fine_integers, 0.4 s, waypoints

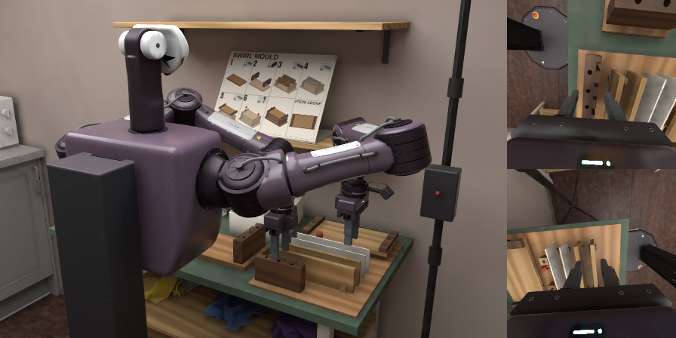R 448 -331 1030, 0 0 -100, -100 4 0, 34. L 394 -150 971, 0 0 -100, 100 -4 0, 49. Base. Camera -697 -659 1588, 84 45 -30, 48 -88 0
44792,-33078,102974,-21683,22644,-4,3379,39354,-15024,97150,-22681,-21727,10,4895,0,0,0

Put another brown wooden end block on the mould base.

44776,-33076,102979,-21688,22648,-14,3379,39239,-15112,91544,-22621,-21803,-15,4895,0,-1,0
